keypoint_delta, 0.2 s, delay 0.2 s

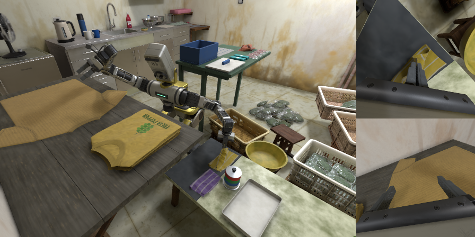R -544 362 978, -75 46 -48, -54 -1 84, 110. L 319 928 993, 0 100 0, 96 0 -28, 3. Base. Camera 1003, -1 56 83, 100 2 0

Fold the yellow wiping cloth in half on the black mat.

R500500500 L536503492500499492499499509 B500500500
